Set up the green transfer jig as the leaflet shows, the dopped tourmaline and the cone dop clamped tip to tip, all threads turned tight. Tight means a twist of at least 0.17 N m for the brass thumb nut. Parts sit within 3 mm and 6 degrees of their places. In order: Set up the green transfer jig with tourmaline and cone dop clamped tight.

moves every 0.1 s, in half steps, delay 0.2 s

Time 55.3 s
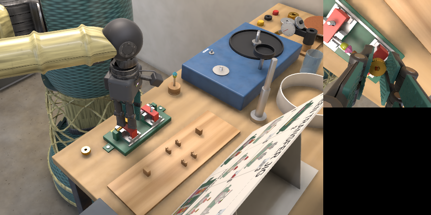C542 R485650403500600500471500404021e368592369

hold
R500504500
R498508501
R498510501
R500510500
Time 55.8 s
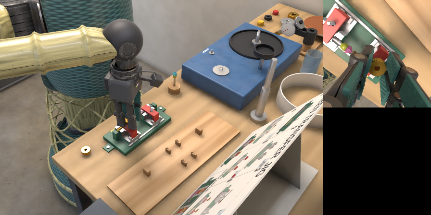C542 R484650403500600500471500404021e369592369

R501510502
R501510502
R500510500
R500508500
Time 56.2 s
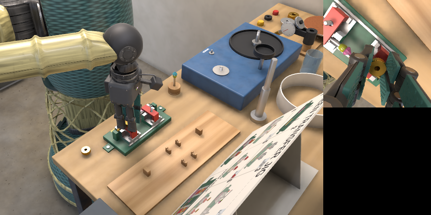C542 R484653403500600500471500404021e369593369

R500504500
R500500500
hold
hold
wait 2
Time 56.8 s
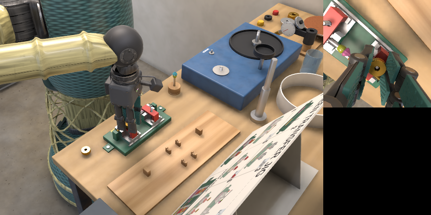C542 R484654403500600500471500404021e369593369

hold
R500500500500544500500
R500500500500588500500
R500500500500602500500
R500500500500604500500e500470512
R500500500501606502500
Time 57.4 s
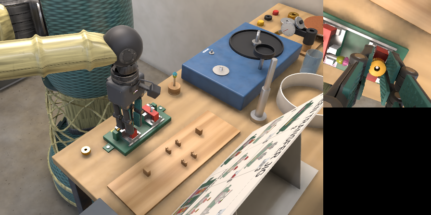C542 R484654403500600500435500424021e368590370

R500498500501606502500
R500498500498604501500
R500498500498604501500
R500498500501604502500e504464517
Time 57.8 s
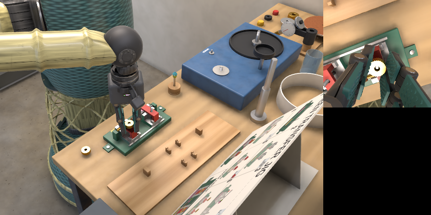C542 R484654403500600500400500493021e368582373

R502498499501604502500
R502498499501604502500
R502498499499604503500
R502498499498604501500e507458522
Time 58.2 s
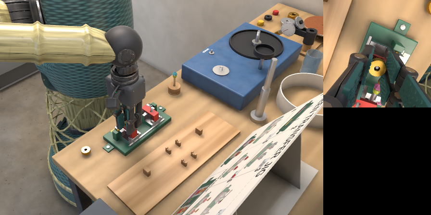C542 R484654403500600500425500566021e369574377

R502498499500606500500
R502498499500608500500
R503498501498610501500
R503498501501608502500
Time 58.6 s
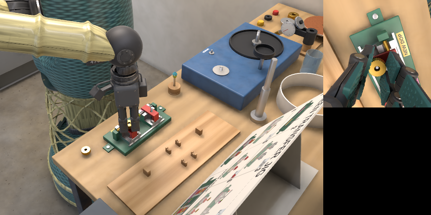C542 R484654403500600500495500600021e370565381

R503498501501610502500
R503498501498610501500
R503498501498610501500
R503496501500612500500
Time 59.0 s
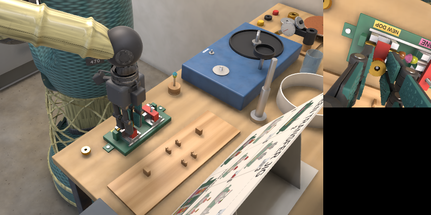C542 R484654403500600500570500571021e372553389

R503496501500614500500
R503496501501616502500
R503496501501616502500
R503496501499616503500
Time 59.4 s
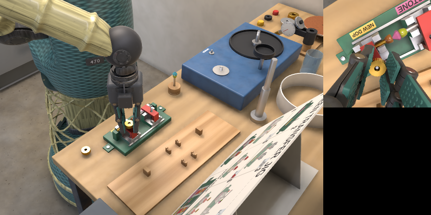C542 R484654403500600500600500494021e377540399

R504496500499604503500
R504496500498582501500
R504496500500554500500
R504496500500524500500
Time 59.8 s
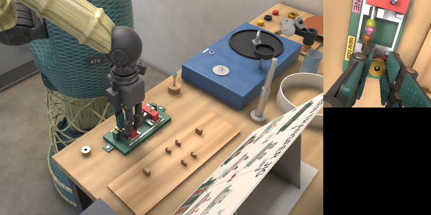C542 R484654403500600500565500424021e386527414

hold
hold
R503496501500498500511
R503496501500490500500
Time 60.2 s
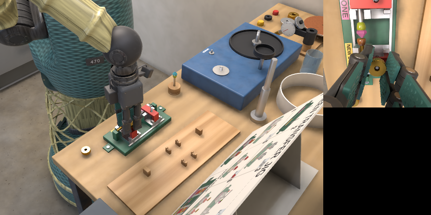C542 R484654403500600500551500414021e389524419

R500498500500450500500
R498500501500406500500
R497502499500386500500
R500502500500384500500
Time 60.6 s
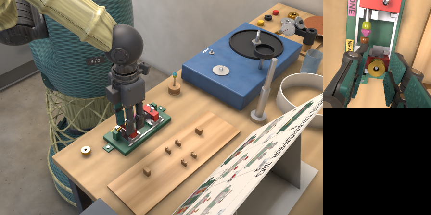C542 R484654403500600500571500429032e387526416

R501500502500386500500
R500500500500384500500
R499502498500386500500
R500502500500388500500
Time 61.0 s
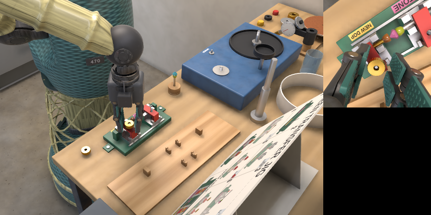C542 R484654403500600500600500509032e378539400

R501500502502390499500
R500500500502388499500
R499502498500388500500
R500502500500390500500
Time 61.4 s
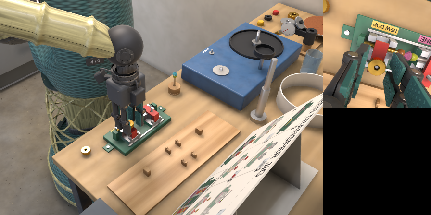C542 R484654403500600500559500581032e373553389

R501500502500390500500
R501500502500394500500
R499502503502396499500
R500500500502396499500
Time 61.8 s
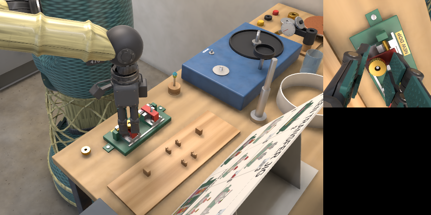C542 R484654403500600500490500599032e370564382

R500500500500394500500
R501502502500394500500
R501502502500396500500
R500500500500394500500e496546479
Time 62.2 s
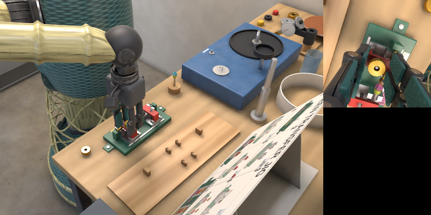C542 R484654403500600500416500554032e369573377

R500500500500394500500
R500502500500394500500
R500500500500394500500
R500500500500396500500
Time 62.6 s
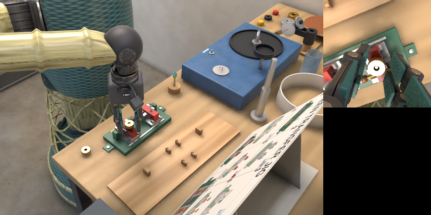C542 R484654403500600500403500477032e368583373

R501500502502394499500
R501500502500404500500
R500500500500422500500e504530491
R500500500500446500479
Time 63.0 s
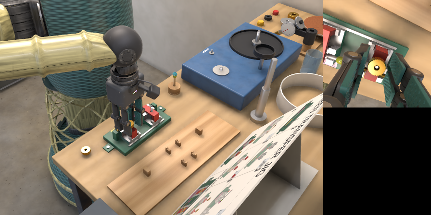C542 R484654403500600500448500415032e368590370

R500502500500476500500
hold
R500500500
hold
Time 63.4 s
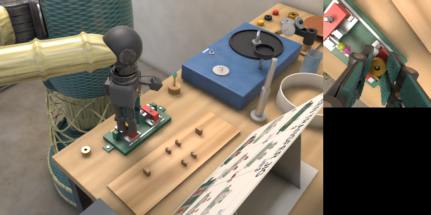C542 R484654403500600500478500403021e368595368

hold
R500500500500524500500
R500500500500566500500
R500500500500596500500
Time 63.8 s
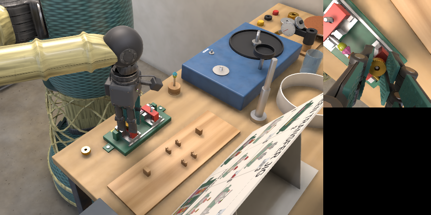C542 R484654403500600500475500403020e369594368

R500500500500606500500e498468511
R500500500501606502500
R500500500501606502500
R500500500498606501500e500464514
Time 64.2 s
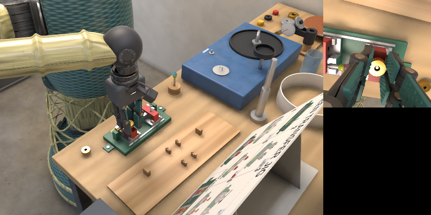C542 R484654403500600500419500442020e368589370

R500498500498606501500
R500498500501606502500
R500498500501606502500
R500498500499606503500
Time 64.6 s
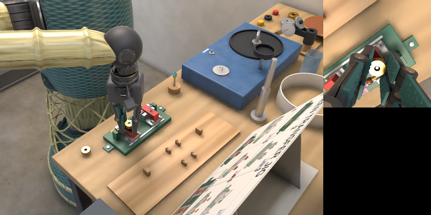C542 R484654403500600500402500518020e368581373

R500498500499606503500e505460518
R500498500501606502500
R500498500500606500500
R500498500499606503500
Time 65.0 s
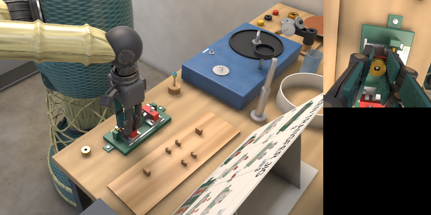C542 R484654403500600500436500577020e369572378

R500498500499606503500
R500498500500608500500
R500498500500610500500e510452531
R500498500501612502500
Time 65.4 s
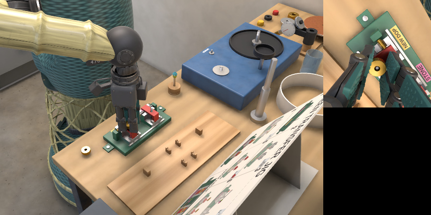C542 R484654403500600500521500598020e370562383

R500498500501610502500
R500498500501610502500
R500498500499612503500
R500496500499612503500
